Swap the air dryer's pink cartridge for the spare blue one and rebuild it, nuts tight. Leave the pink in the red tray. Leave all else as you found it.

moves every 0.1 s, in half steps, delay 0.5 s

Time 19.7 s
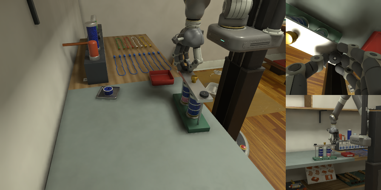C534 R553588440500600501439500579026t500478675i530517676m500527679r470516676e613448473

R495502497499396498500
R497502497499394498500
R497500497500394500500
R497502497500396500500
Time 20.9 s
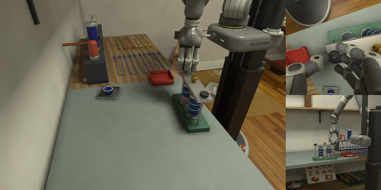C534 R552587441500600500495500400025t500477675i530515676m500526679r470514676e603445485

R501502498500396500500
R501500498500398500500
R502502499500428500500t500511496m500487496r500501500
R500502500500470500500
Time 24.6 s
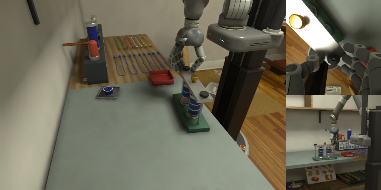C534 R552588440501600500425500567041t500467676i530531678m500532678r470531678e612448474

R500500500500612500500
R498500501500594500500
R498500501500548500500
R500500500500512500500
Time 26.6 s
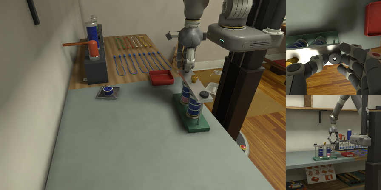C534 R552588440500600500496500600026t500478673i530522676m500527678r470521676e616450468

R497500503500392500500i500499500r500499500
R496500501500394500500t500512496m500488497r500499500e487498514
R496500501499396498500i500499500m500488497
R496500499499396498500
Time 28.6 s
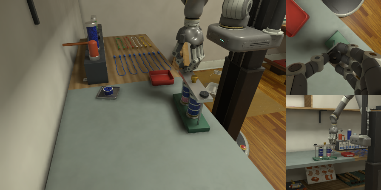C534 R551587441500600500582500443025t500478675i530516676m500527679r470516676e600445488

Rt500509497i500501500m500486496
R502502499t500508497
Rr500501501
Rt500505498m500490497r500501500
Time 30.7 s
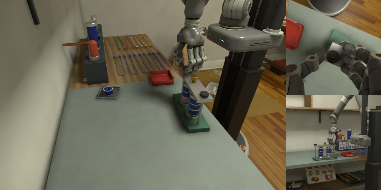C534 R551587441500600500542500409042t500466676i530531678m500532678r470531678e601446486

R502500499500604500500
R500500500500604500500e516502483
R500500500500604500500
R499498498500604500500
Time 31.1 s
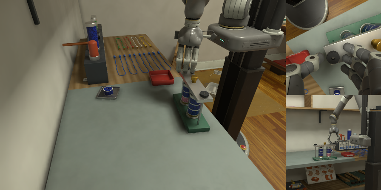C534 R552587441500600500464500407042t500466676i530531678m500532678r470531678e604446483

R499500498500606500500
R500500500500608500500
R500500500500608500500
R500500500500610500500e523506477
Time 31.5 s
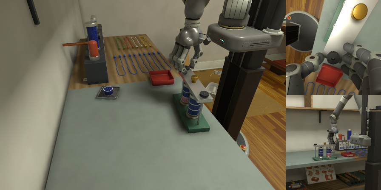C534 R552587441500600500408500462042t500466676i530531678m500532678r470531678e606446480

R499500498501610502500
R499500498501612502500
R500500500500614500500
R498500501500614500500
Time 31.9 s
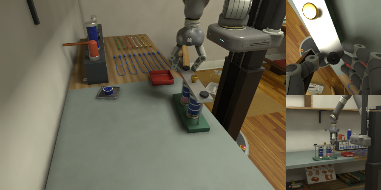C534 R552587440501600500409500542042t500466676i530531678m500532678r470531678e609447477

R498500501500616500500
R500500500500616500500e536520457
R500500500500596500500
R500500500500550500500
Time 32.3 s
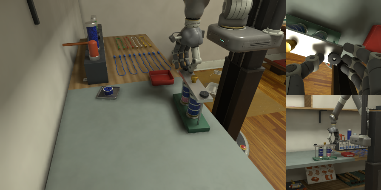C534 R552587440500600500472500596042t500466676i530531678m500532678r470531678e614448472

hold
hold
hold
Rt500506500i500494501m500493500r500493500
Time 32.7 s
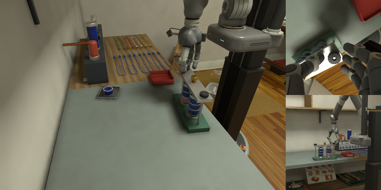C534 R552587440500600500556500583042t500466676i530531678m500532678r470531678e621452464

R499500498500494500500t500511500i500489501m500488500r500489500
R498500499500480500500t500508500i500494500m500493500r500494500
R498500499501464502500t500502499i500501499m500499499r500501499
R499500498501434502500t500504498i500501499m500496498r500500499
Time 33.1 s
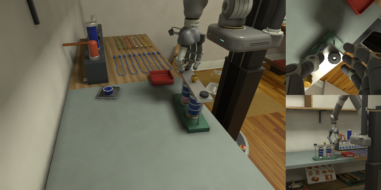C534 R551587440500600500566500575042t500466676i530531678m500532678r470531678e623453461

R502500499500406500500t500509496i500497498m500493497r500497498
R500498500500396500500t500510496m500492497r500495498
R498498501500392500500t500511497i500493499m500489498r500493499
R498498501500392500500t500510497m500489497
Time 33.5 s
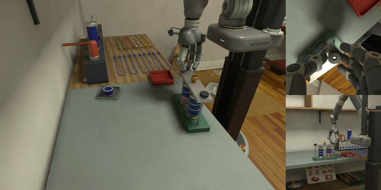C534 R552587440500600500558500582029t500474676i530523678m500527679r470523678e622453462

R499498502500392500500m500488497
R499498502500392500500t500510497i500497500m500487497r500497500
R496498501498392501500m500486497
R496498501498394499500t500511497
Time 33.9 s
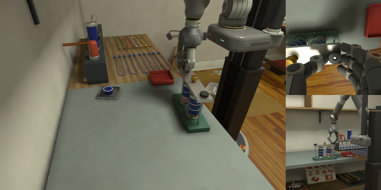C534 R552588440500600500492500600026t500477674i530522676m500527678r470521676e617450468

R496498501500392500500t500512496i500498499
R496500499500392500500r500498500
R498500499500392500500t500513496
R496500499500396500500
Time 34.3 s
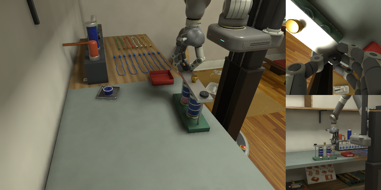C534 R553587440500600501421500561026t500478674i530517676m500527679r470516676e612447475

R495500497500396500500e490500509
R497500497500398500500
R497500497500398500500
R497500497499398498500
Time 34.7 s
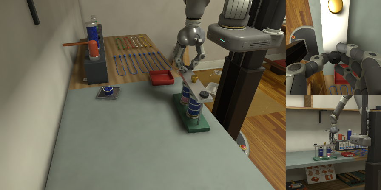C534 R553587441500600500401500484025t500477675i530515675m500526679r470514676e608446479

R497500497499398498500
R497500497500398500500
R499500496500396500500
R499500496500398500500
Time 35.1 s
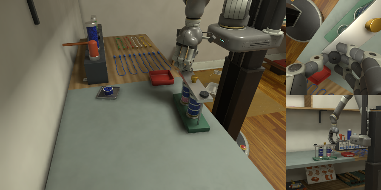C534 R552587441500600500442500418025t500477675i530515675m500526679r470513676e606446482

R499500496500398500500
R501500496500398500500e493500504
R501500496500398500500t500511496r500501500
R501500496500398500500i500501501
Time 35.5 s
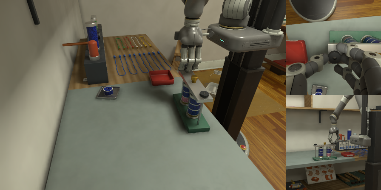C534 R551587441500600500517500401025t500477675i530515675m500526679r470513676e603445485

R501500498500398500500
R501500498500398500500t500510496r500501500
R501500498502398499500
R501500498502410499500
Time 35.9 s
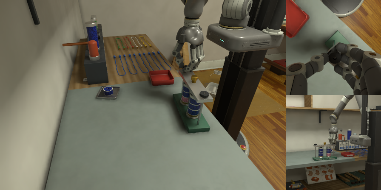C534 R551587441500600500582500442025t500478675i530515675m500526679r470513676e600445487

R500500500500450500500
Rt500511496i500499500m500486496r500499500
hold
hold
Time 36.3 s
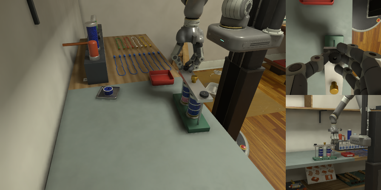C534 R551587440500600500599500517025t500478675i530516676m500527679r470514676e598445489

R501500502t500507498m500490498
R502500501500504500500t500502500m500498500
R502500501500512500500t500499500i500502500m500501500r500502500
R501500502500528500500t500498500i500503500m500502500r500503500
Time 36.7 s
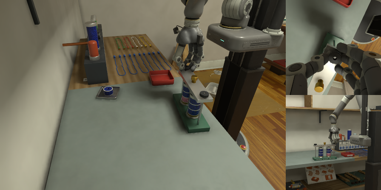C534 R551587440500600500588500547025t500478675i530515676m500527679r470514676e596446491

R501502502500560500500t500497499i500505500m500504499r500505500
R501500502500590500500t500495500i500508501m500505500r500508501e515500488
R501500502500602500500t500490500i500512501m500504499r500513501
R502500499500604500500i500510501m500501499r500511501
R500500500500604500500t500495500i500507501r500508501
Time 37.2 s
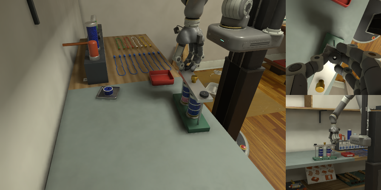C534 R551587440500600500590500543027t500477675i530515676m500528680r470514676e597446491

R500500500500604500500
R501500502500604500500r500502501
R501500502500604500500
R500498500500604500500i500501500
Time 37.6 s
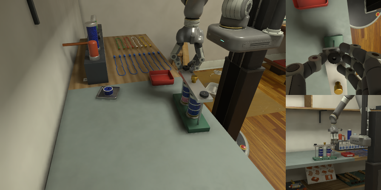C534 R551587441500600500599500484038t500471675i530524677m500532679r470523677e599446488

R502500499500606500500
R502500499500604500500e516500483
R502500501500604500500
R502500499500604500500
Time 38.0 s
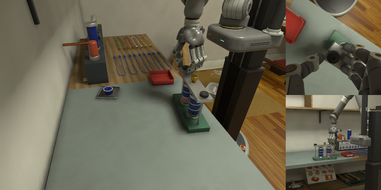C534 R552587441500600500557500418042t500466675i530530678m500532678r470530678e601446486

R500500500500604500500
R500500500500604500500
R500500500500604500500
R500500500500604500500
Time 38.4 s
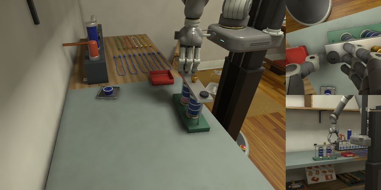C534 R552587441500600500480500402042t500466675i530531678m500532678r470531678e604446484

R500498500500604500500
R499500498500604500500
R499500498500606500500e519506476
R500500500500608500500
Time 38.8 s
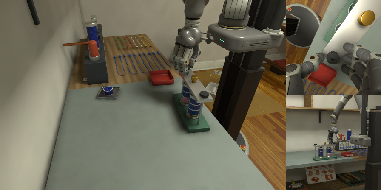C534 R552587441500600500416500446042t500466675i530531678m500532678r470531678e606446481

R502500499500608500500
R500500500500608500500
R498500501500608500500
R498500499500610500500
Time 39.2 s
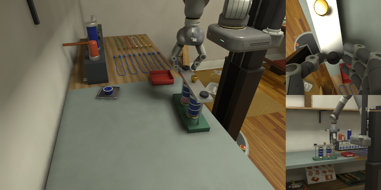C534 R552587440500600500403500523042t500466675i530531678m500532678r470531678e609446478

R500500500500606500500e530514465
R500500500500566500500
R500500500502522499500
hold
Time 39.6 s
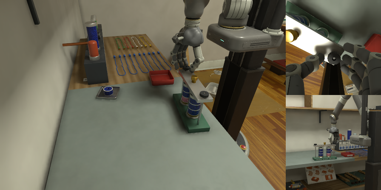C534 R552587440500600500452500588042t500466675i530531678m500532678r470531678e613448473

hold
R502500499501496502500t500503501i500496500m500495500r500496500
R501500498501492502500t500511501i500488500m500488500r500488500
R500500500500482500500t500511500i500489500r500489500
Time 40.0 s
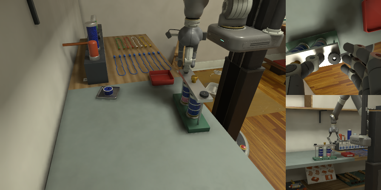C534 R552587440500600499521500598042t500466675i530531678m500532678r470531678e618450467

R500500500499464498500t500502499i500501499m500499499r500500499
R499500498498432501500t500503498i500502499m500498498r500502499
R499500498498402501500t500508496i500500498m500495497r500499498
R501498502500390500500t500509496i500496499m500493498
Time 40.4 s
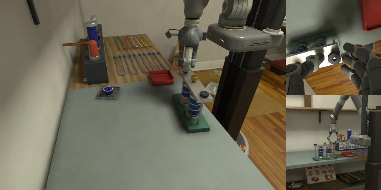C534 R552587440500600500521500598041t500467676i530531678m500531678r470530678e619450467

R500498500500388500500t500511497i500493499m500489498r500493499
R500498500500390500500t500510497
R501498502500392500500t500510497
R499498502500392500500t500511497i500497500m500487497r500497500
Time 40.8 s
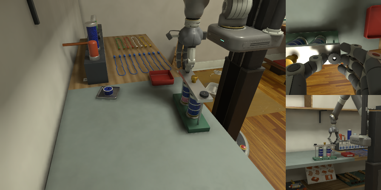C534 R552587440500600500491500600030t500474675i530525677m500528678r470524677e616449470

R499498502500394500500
R496500501499394498500t500512496i500498500r500498500
R496500501499394498500t500513496i500498500m500487497r500498500
R496500501500394500500m500486496
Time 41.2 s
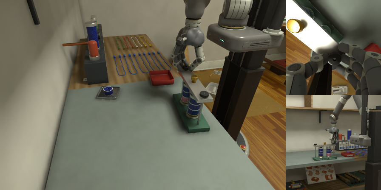C534 R552587440500600500419500559026t500478674i530519676m500527678r470518676e611447476

R496500501500396500500
R496500499500398500500m500487496e491500506
R496500499500398500500
R496500499500398500500t500512496m500488497
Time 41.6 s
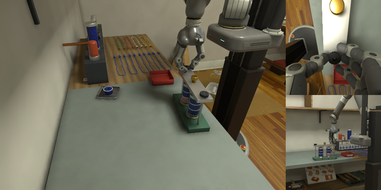C534 R553587441500600500402500481025t500477675i530516676m500526679r470515676e607446480

R496500499499398498500
R495500497500398500500t500511496i500501500
R497500497500398500500t500510496r500501500
R497500497500398500500
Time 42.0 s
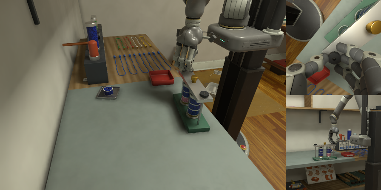C534 R552587441500600500445500417025t500477675i530514676m500526679r470514676e605445483

R497502497500398500500t500509497
R499502496500398500500t500510497
R499500496500398500500m500487496e493502504
R499500496499398498500
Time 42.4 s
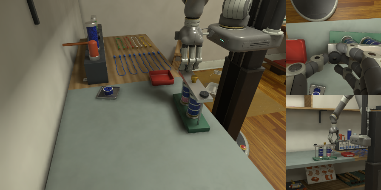C534 R552587441500600500520500402025t500478675i530514676m500526679r470514676e602445486

R501500496499398498500t500511497i500499500m500485496r500499500
R501502496500400500500
R501500498500416500500t500509497m500486496
R501496498500454500500t500507497i500501500m500487496
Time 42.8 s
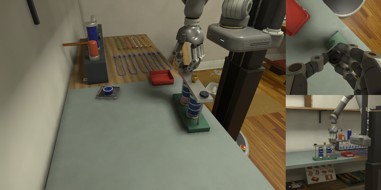C534 R551587441500600500584500445025t500478675i530515676m500527679r470515676e600445488

R502490499t500506498r500501501
R502484499t500505498i500502501m500488497r500502501
R502482499t500503499i500503501m500489497r500503501
R500482500t500501500i500504501m500490497r500503501
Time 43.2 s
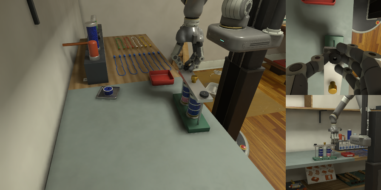C534 R551587441500600500598500520025t500479675i530515676m500527680r470514676e598446490

R500484500
R501490502t500503499i500501500
hold
Rt500505498
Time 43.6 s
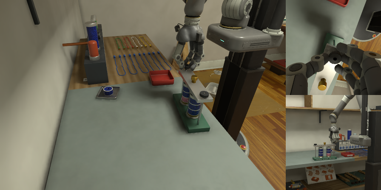C534 R551585440500600500592500540026t500478675i530516676m500527680r470515677e598445491

hold
R497502503500508500500
R486502508500526500500t500506498i500499500
R469504515500550500500r500500499
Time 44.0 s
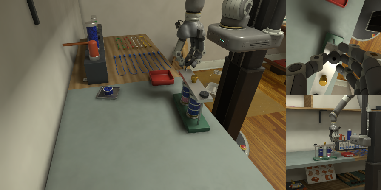C534 R551581440500600500592500540027t500476676i530519677m500526679r470517678e600444493

R453508525500578500500t500507498m500490497r500499499
R442512530500596500500t500508497i500498500m500489497r500498499
R438518533500608500500t500510497i500497500e476512480
R438528533500614500500t500511496i500497499m500488496r500497499e472516472
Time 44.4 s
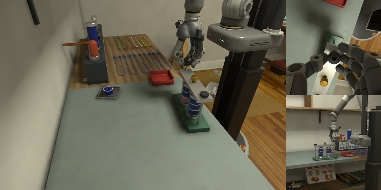C534 R551582441500600500594500535026t500476676i530519677m500526679r470518678e600444493

R444538530501614502500t500512496m500487496e467520470
R450546528501614502500t500511496m500486496e463524464
R457554524500614500500t500509497e464530458
R464562520500614500500t500508497
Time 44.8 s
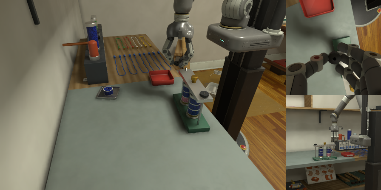C534 R540584446500600500596500473026t500477675i530517677m500526679r470516677e596446491

R469566517501614502500
R476570513501614502500t500507498m500486496r500500501
R484572509501614502500i500501501
R488574507501614502500r500501500e475550438
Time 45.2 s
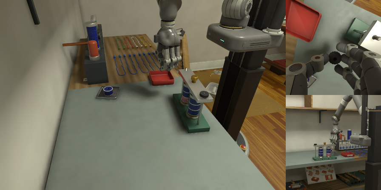C534 R528593453501600500540500408025t500479675i530515676m500527679r470514676e589450484

R493572504501610502500t500507498m500487497e480552439
R497566503499602502500t500506498m500488497r500501500e484550446
R498554501499582502500i500501500
R500540500498556501500t500505499r500501501
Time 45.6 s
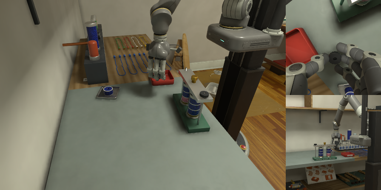C534 R521608456501600500455501411025t500478675i530515676m500527679r470514676e580459473

R502530499500526500500
R501520502
R502510499t500504498i500501500m500490497r500501500
Rt500505498
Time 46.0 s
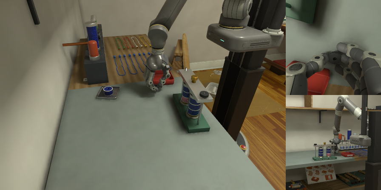C534 R520623457500600500404500471026t500478675i530516677m500527680r470515676e575471460

hold
Rt500508498i500499500m500490498r500499500
R500500500500500500500t500510496i500498499m500489497r500498499
hold
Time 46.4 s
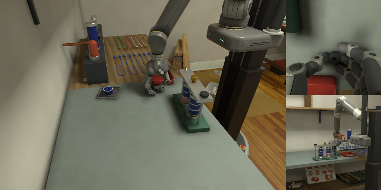C534 R520629457500600500401500489026t500477676i530517677m500526679r470516677e573476456

Rt500509497i500499500m500488497
hold
R500500500500500500500
hold
hold
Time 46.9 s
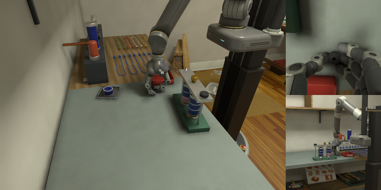C534 R520629457499600500401499490026t500477676i530517677m500526679r470516677e573476456

hold
Rt500507498m500490497
R500502500t500503499m500496499
R502504499499498498500t500499500i500501500m500501500r500501500
Rt500498500i500502500m500502500r500502500
Rt500497500i500504500m500503500r500504500
Rt500496500i500505500m500505500r500505500
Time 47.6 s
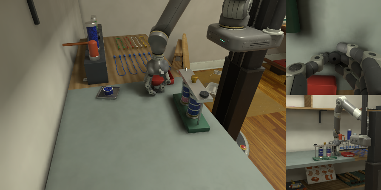C534 R520629457499600500401499490025t500477675i530516677m500526679r470515676e573476456

Rt500490500i500512501m500510500r500512501
Rt500489500i500511501r500512501
Rt500490500i500509501m500508500r500509501
Rt500493500r500505501
